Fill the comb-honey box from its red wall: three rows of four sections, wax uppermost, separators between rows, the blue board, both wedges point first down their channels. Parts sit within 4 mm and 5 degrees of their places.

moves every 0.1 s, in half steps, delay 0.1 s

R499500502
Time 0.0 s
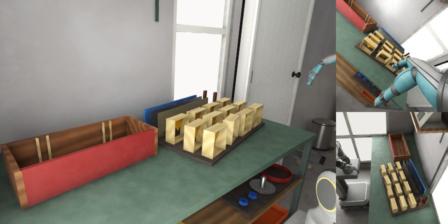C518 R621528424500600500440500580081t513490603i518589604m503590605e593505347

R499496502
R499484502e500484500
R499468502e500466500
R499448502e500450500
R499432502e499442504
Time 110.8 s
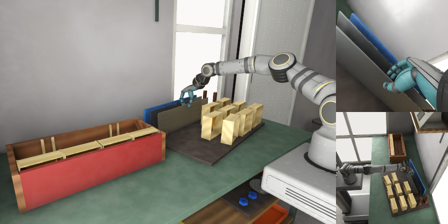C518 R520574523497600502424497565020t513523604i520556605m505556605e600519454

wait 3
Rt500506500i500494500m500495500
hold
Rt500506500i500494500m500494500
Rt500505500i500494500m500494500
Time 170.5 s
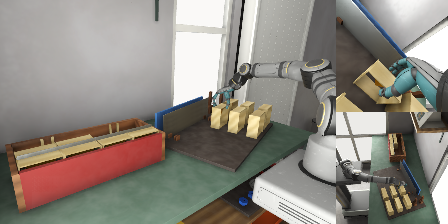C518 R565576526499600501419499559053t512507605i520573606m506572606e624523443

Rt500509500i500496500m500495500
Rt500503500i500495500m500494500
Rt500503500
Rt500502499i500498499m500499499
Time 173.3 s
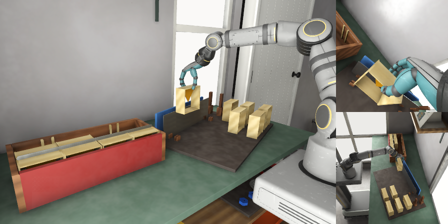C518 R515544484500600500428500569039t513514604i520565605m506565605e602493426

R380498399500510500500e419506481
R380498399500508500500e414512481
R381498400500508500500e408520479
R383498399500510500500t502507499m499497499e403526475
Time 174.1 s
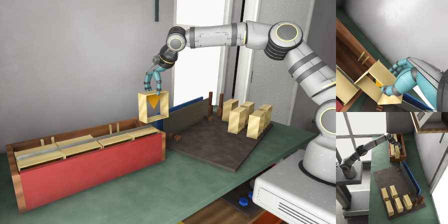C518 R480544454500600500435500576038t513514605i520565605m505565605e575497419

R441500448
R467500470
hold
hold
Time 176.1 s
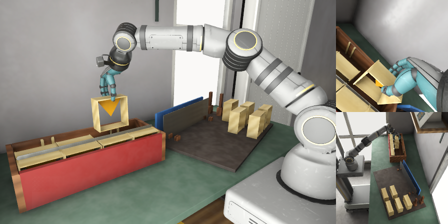C518 R446544432500600501438499579038t512514605i520565605m506565605e542503401

hold
R503506502501502503500
R502516501501504506500
R502530501
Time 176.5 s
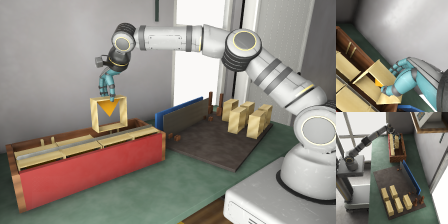C518 R446544432500600501438499579038t513514604i520565605m506565605e542503401

R502544501
R499560502497500501500
R494572501495500497500
R489580502490500493500
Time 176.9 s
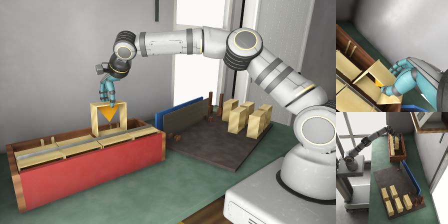C518 R445550432498600501440498580038t513514604i520565605m506565605e543503401

R482584502488500492500
R483582500487500491500
R486578503488500489500
R493568500490500490500
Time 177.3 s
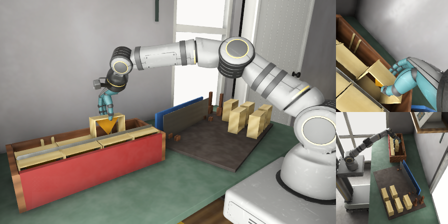C518 R443562432502600496440504580038t513514604i520565605m506565605e538509403

R497560501490500493500
R501548498493500496500
R503538499
R503524499
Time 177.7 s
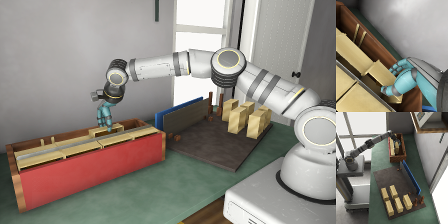C518 R442572431506599491440511579038t513514604i520565605m506565605e535515403

hold
hold
hold
hold
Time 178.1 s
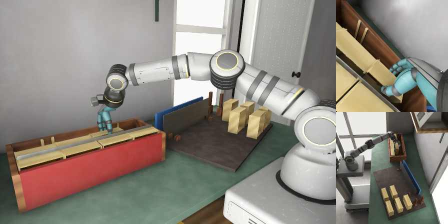C518 R442575431506599490440512579038t513514604i520565605m506565605e534516403

hold
hold
R503498502
R506498502
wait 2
Rt500505499i500496499m499497499
Rt499496501i500502500m500501500
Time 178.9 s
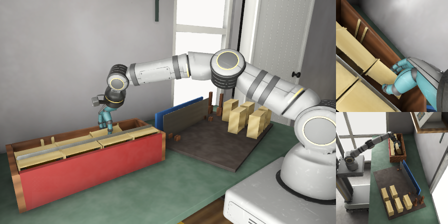C518 R443575431507599490440512579030t513520604i520561605m506562605e535516404

hold
hold
Rt500498500
hold
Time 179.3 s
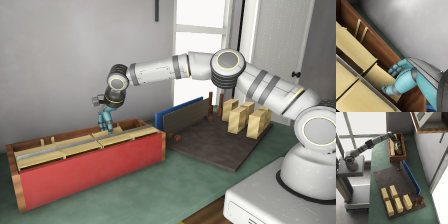C518 R443575431507599490440512579035t512516605i520563605m506563605e535516404

R502494501t500496500i500503500m500503500
R502480501t500491500i500509500m500509500
R502462501t500486500i500514500m500514500
R503450499t500483500i500517500m500517500
R505448496500498500500t501483499i500517499m500518500
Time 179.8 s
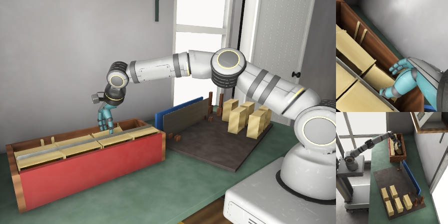C518 R443572431506599490440512579055t512506605i520574605m506574605e535515403

R511456491498496499500t500485498i500512499
R521466483497492498500t500492498
R535480470496486495500t500497499
R543490461494482494500
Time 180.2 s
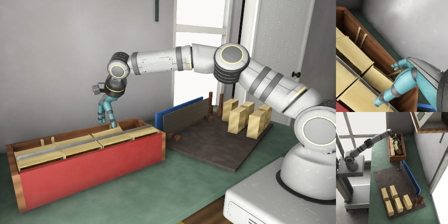C518 R444566429507599489438513578081t513490603i520589604m506589605e536512403

R544496460494480494500
R540498466494484494500
hold
R515500488
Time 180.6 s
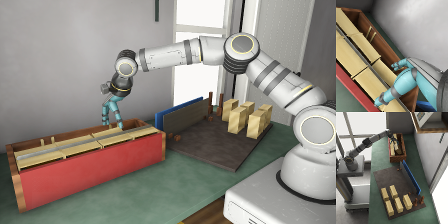C518 R451565424511599488432517571081t513490603i520589604m506589605e542506404

hold
R503500499500498500500
R502498501
hold
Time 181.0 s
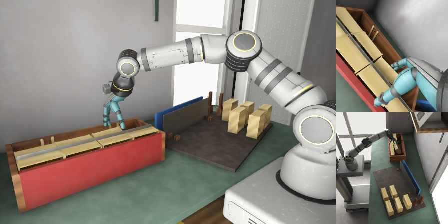C518 R452565423512598488431517570081t513490603i520589604m506589605e544504404

R502498501
hold
R503500502 B500501500
R507500504 B500503500
R507498507 B500504500
R509498508 B500505500
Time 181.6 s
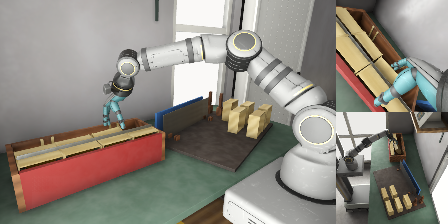C518 R452565423512599488431517570081t513490603i520589604m506589605e544504404

R510498510 B500505500
R514498512 B499506500
R515498513 B499507500
R517498514 B500508500
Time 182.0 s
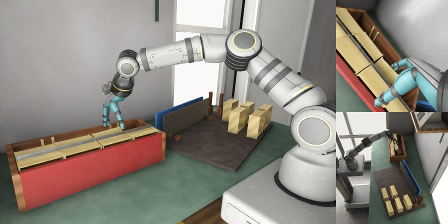C518 R451565423512598488431517570081t513490603i520589604m506589605e543503403

R519500515 B500509500
R519500518 B500510500
R523500520e518496512 B499511500
R523498520e520496513 B499512500
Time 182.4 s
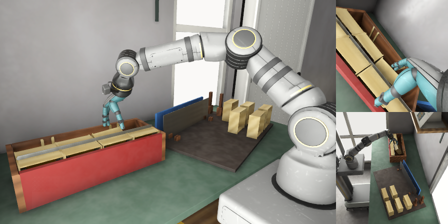C518 R451565422512599488431517570081t513490603i520589604m506589605e543502402

R526498522 B499512500
R526498522 B500513500
R528500523 B500514500
R530500527 B500515500
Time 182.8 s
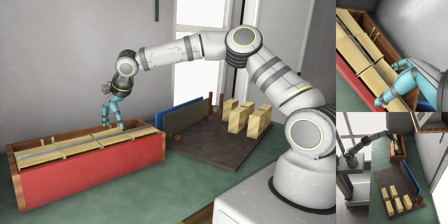C518 R451565422512599488431517570081t513490603i520589604m506589605e542501400

R531500526 B499515500
R533498527 B499515500
R534498528 B499516500
R534498528 B499517500
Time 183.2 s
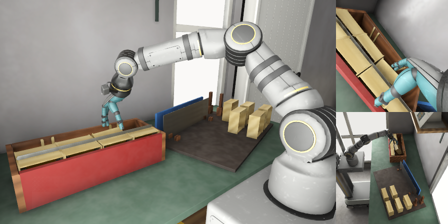C518 R451565422512599488431517570081t513490603i520589604m506589605e541499397

R535500531 B499517500
R535498531 B499517501
R536498532 B500518501
R538498533 B500518500
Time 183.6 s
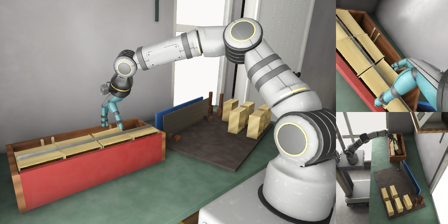C518 R450565421512599488430517570081t513490603i520589604m506589605e540498394

R536500532 B499518500
R538500533 B499518500
R541498532 B499519500
R538500533e529496510 B499519500
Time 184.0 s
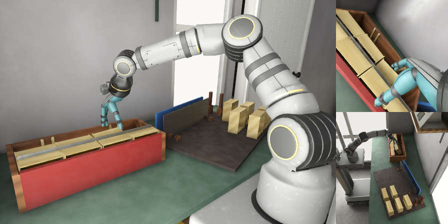C518 R450565421512599488430517570081t513490603i520589604m506589605e538496389

R538500533e528498512 B499519500
R538498533 B499518500
R538500533 B500518500
R538500533 B499518500
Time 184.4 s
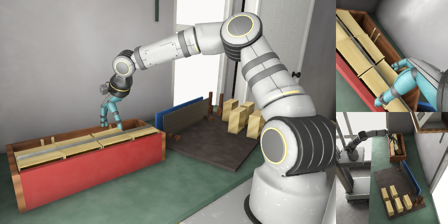C518 R450565421512599488430517570081t513490603i520589604m506589605e537496386

R536500532 B499518500
R538500530 B499518500
R538498530 B500518500
R536498532 B499517500
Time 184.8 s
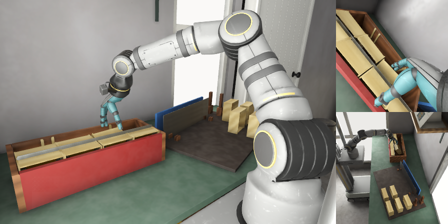C518 R450565421512599488430517570081t513490603i520589604m506589605e535495382

R535498531 B499517500
R535498531 B499516500
R531500529 B500516500
R530500527 B500515500
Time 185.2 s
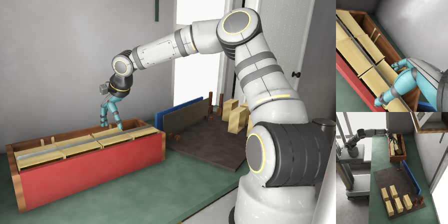C518 R450565421512599488431517570081t513490603i520589604m506589605e533495378

R531500526 B499515500
R529500525 B499514500
R529498525 B499513500
R528498523 B500512500
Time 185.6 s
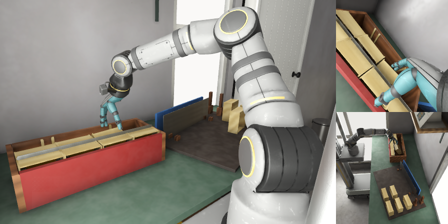C518 R450565421512599488430517570081t513490603i520589604m506589605e531495374

R526500522 B500512500
R524500521e516506508 B500511501
R521500519 B499510501
R521500519 B499509500
